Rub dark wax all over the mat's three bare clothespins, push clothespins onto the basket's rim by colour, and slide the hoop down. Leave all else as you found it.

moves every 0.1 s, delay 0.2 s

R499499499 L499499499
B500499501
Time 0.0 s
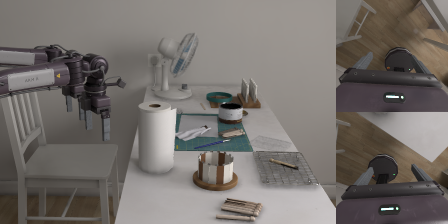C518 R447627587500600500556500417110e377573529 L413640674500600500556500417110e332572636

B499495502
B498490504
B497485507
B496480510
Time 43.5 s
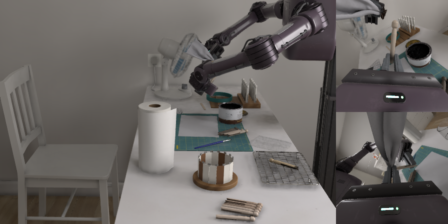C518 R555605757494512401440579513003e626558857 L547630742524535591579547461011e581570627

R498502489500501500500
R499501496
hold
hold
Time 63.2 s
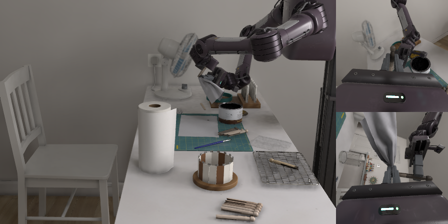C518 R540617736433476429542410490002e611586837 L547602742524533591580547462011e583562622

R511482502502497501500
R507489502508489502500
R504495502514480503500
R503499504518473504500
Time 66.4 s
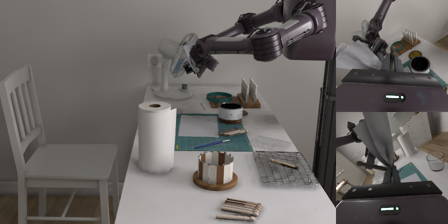C518 R534612744494511401417555511002e608572844 L547602742524533591580546462011e583562622

R501498492499502480500
R507502493500501491500
R511505494
R509507497
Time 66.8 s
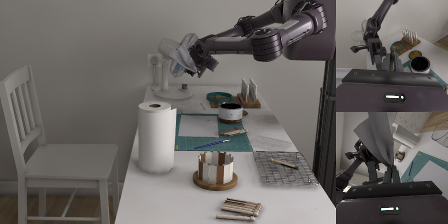C518 R533610740494511401450586513002e607576842 L547602742524533591580546462011e583562622

R504507499
R499509499
R496511498
hold
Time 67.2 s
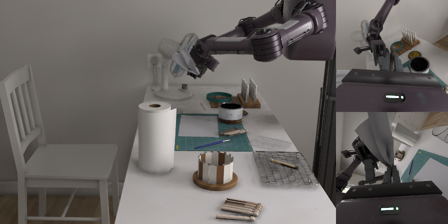C518 R535613738494511401451586513002e608577842 L548602742525533591580546461011e583562622

R502499500
R508490501
R514482502
R517476502
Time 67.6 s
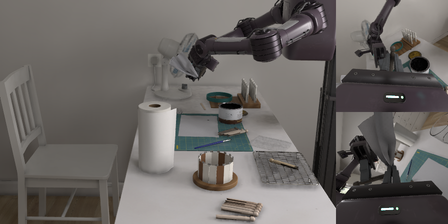C518 R534615738493512401451586514002e607578840 L548602742525533591580546461011e583562622

R517476502498499500500
R512482501495504499500
R508491501492512498500
R506495502486521497500
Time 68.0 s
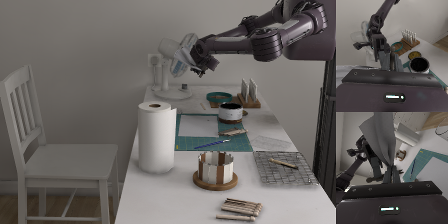C518 R539607739491511401451586514002e612576845 L548602742525533591580546461012e583562622

R505497504481528496500e540522504
R505499506479530496500
R505500507479529496500
R502503505484522497500
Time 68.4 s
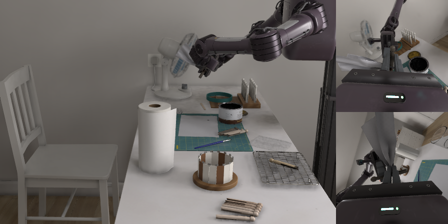C518 R540606741457491410460591510002e627582848 L548602742526533591580545461012e583562622

R499508503490514499500
R494514501
R490521499
R489522498
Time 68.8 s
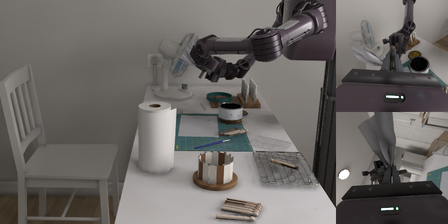C518 R540608743434476429464593501002e637594843 L548603742525534591580546461012e583562622

R490520499
R494513500
R497505502
R497497507
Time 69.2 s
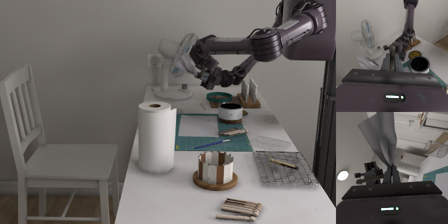C518 R535616742434476429464593501002e634599838 L547602742525533591580546462012e583562622

R496492512
R500492511
R504494507
R504497503
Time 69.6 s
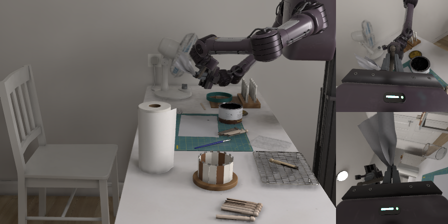C518 R533615746434476429465594502002e634598838 L547602742524533591580546462011e583562622

R502498501
hold
hold
hold
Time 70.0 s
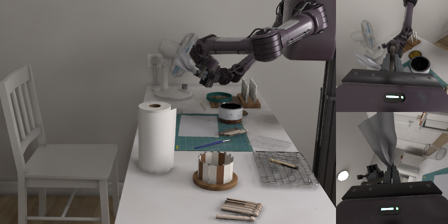C518 R534614747434476429465594502002e635596840 L547602742524533591580546462011e583562622

hold
R503498505e499496503
R506496512e502492508
R509493523e509486513 L501501500
R513491534e514480518 L501504501497500501500
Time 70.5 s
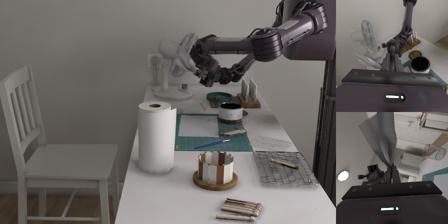C518 R534614748434476429465594502002e635596841 L547602742524533591580546462011e583562622

R516489543e517474521 L502515503491500502500
R517488548e519470521 L502527505485500503500
R518487549e518467518 L500539506478499505500
R517487548e514466516 L500551506471499506500
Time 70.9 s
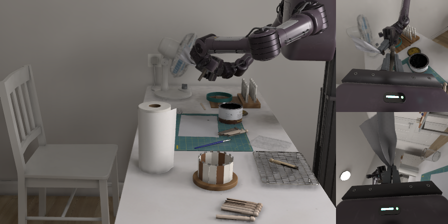C518 R540610765434477429465594502002e641586849 L548607743524542588579544458011e582562623

R516488545e512470512 L500556505468498507500
R514490539 L499557505467498508500
R511492528 L499556504466498508500e471493562
R507495518 L499555503466498508500e476496571
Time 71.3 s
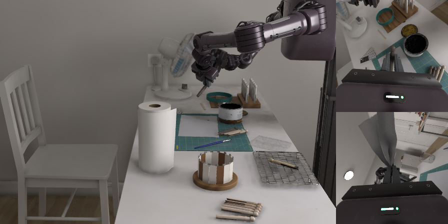C518 R547605786434477429465594502002e649571856 L547630746517577562577529443011e572559636

R503497508 L499550502469498508500e484502575
R502498501 L500545502473498507500e493505574
L500536501479498506500e501509560
L501527500486499504500
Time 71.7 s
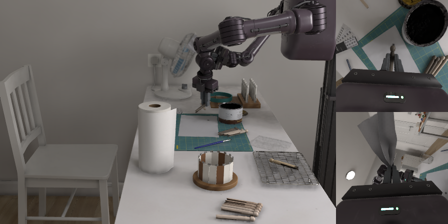C518 R550603793434476429465594502002e651565858 L546652748507597523576510436011e562558665

L502521499494499502500
L501517499
L501515499500500500500
L501512499
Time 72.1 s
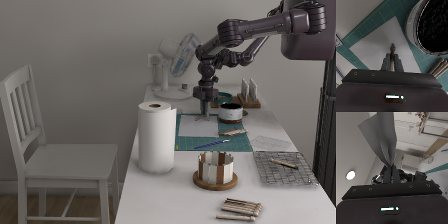C518 R550603793434476429465593502002e651565858 L546666748500600500577500436011e563562684

L501507500
L501502500500500500510
R501499499 L501500499
hold
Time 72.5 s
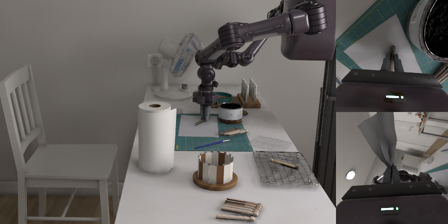C518 R550603793434476429465593502002e651565858 L546671748500600500577500436011e564565686

hold
hold
L501499499
L501498499
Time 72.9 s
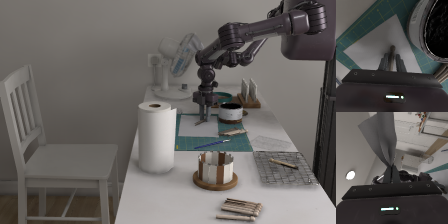C518 R550603793434476429465594502002e651565858 L546671748500600500577500436021e564565686

L501492499
L501485499
L502475498501501500497
L504467496
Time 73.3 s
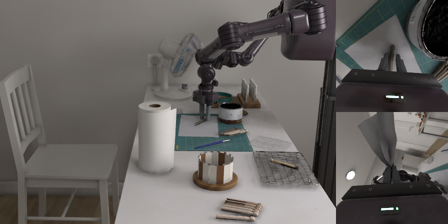C518 R550603793434476429465593502002e651565858 L546669748500600500577500436021e564565686

L510469489500502500500
R502500498501501500500 L518477481499504500500
R504504493506501501500 L526485473500507500500e497486473
R507509487512501502500 L532489466500509500500e499488467
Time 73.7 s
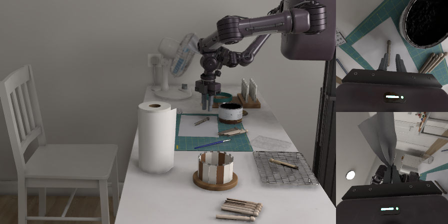C518 R550603793434476429465593502002e651565858 L549656745500600500575500434018e562558680

R510516479521500504500 L536490462500509500500
R515524472529499505500 L537491461500509500500
R518529467535498507500 L537491461500510499500
R520531465539495508500 L536490461500510499500
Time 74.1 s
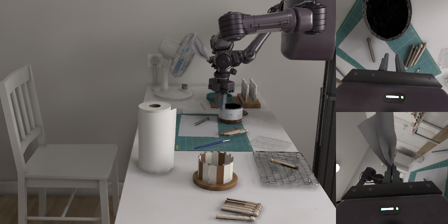C518 R553609786434491426460588525002e651561859 L563651730499600500566501425018e561553664

R521532464540491508500 L534491465500509500500
R521532464539488508500 L529493470499508500500
R522532465537485508500 L521495478499506499500
R522532467536483508500 L513497486500503499500
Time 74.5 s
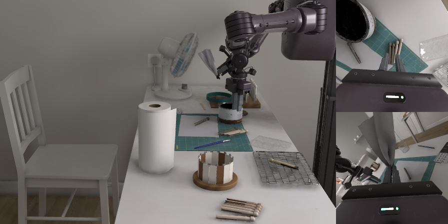C518 R560621772438523425449562560002e651556860 L577648716499600501556501417018e565551648

R521531469534481506500 L506498493500501500500
R519527471530481505500
R515520478523484503500
R512514485516488502500
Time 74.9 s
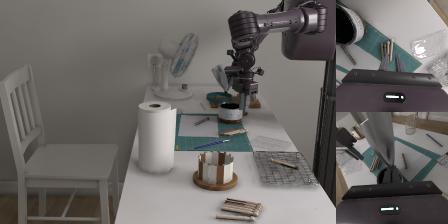C518 R570637756454559434425514565002e647566858 L583646709500600500551500414018e567550643

R507508492509493501500
R503503496
hold
hold
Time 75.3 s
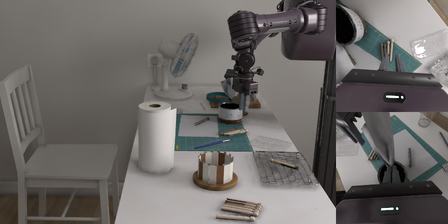C518 R574643750462571441416500554002e641576854 L583646709500600500551500414018e567550643

R501499500
hold
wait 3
R501506500 L504507501e498501505
R501514500 L508515504
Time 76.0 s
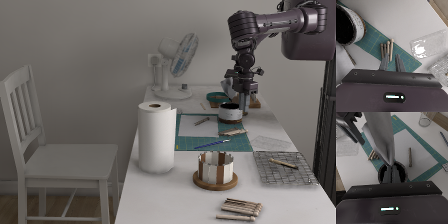C518 R574643750462571441416500554002e641577854 L583646709500600500551500414018e567550643

R501520499 L513526508
R501523499 L516535511
R501521500 L515535509500499500500
R501517500e497506496 L511529506
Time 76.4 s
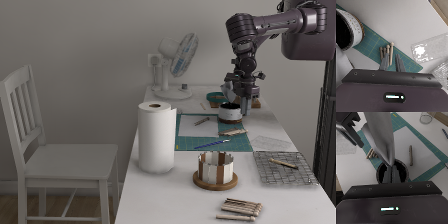C518 R574648750462571441416500554002e641579853 L586653711500600500551500414018e566554647

R501515499 L506522503
R501515499 L503518500
R501513499 L501513499
R501508499 L499508498
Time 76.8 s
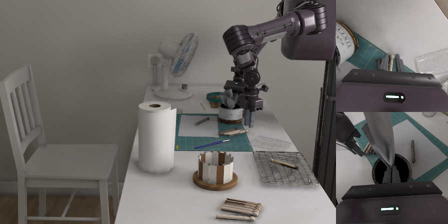C518 R574657750462571441416500554002e641582851 L590667714500600500552500414018e565564653

R504503498 L496504496
R507503496 L491502494
R507503496 L488500492
R504503499 L488500491
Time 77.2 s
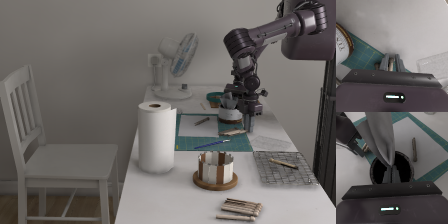C518 R574660750462571440416500554002e641584850 L590671714500600500551500414018e566566653

R497503503 L489500492
R492503507 L490500493
R491503508 L493500496
R494503505 L497500498500500500481
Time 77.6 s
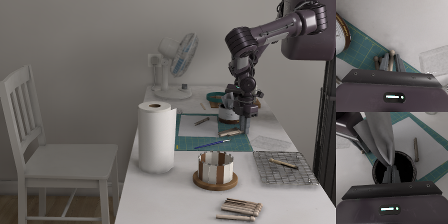C518 R575660749462570440416500554002e642584850 L584671710500600500551500414018e567564649

R501503501
R508503497
R512503494 L501499500
R512503494
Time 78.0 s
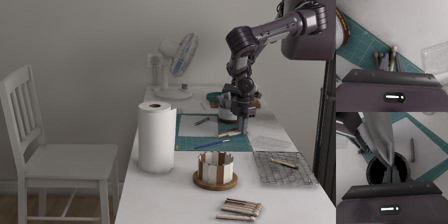C518 R572660751462570440416500554002e641584850 L582672709500600500551500414018e567564647

R506503497
R500503501
R497500503
R496495504
